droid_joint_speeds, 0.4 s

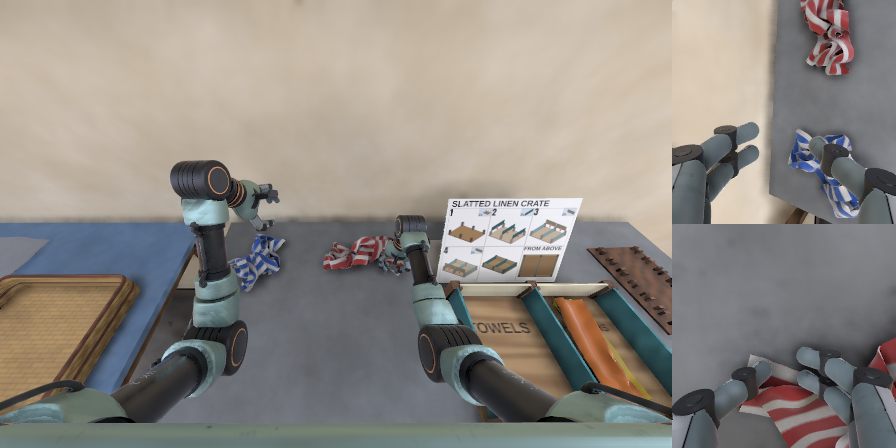R joints 25 -3 71 -1 -96 -64, 556 -203 17, 2 4 -100, 41 91 4, 22, tips 0 -20 145, 12 19 146, -12 19 146. L joints 27 -1 118 14 -112 5, 571 178 298, 51 -24 -82, -85 0 -53, 44, tips 0 31 146, 12 -30 147, -12 -30 147. Torso joints 752. Base. Head 0 48. Camera 131 0 733, 67 0 -74, 0 -100 0

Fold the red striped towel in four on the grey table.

[0.02, -0.01, -0.03, -0.04, 0.02, 0.36, 0.76, 0.000, -0.004, 0.001, 0.000, 0.000, 0.000, 0.000, 0.000, 0.000, 0.00, 0.00, 0.00, 0.00, 0.00, 0.00, 0.65, 0.000, 0.000, 0.000, 0.000, 0.000, 0.000, 0.000, 0.000, 0.000, 0.000, 0.000, 0.000, 0.000, 0.00, 0.00]
